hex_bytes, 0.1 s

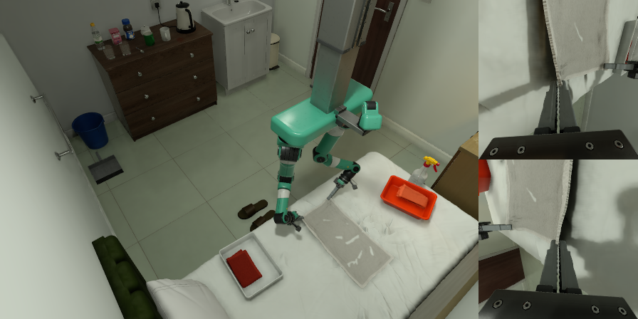R 334 1599 969, 60 69 41, -62 72 -30, 3. L 527 1598 1112, -58 69 -44, -48 -72 -49, 3. Base. Camera 2087, -2 74 67, 100 2 0

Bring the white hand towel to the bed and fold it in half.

81F79D7AF80886797EFFF81A8687AF7E787467FFF8800800800
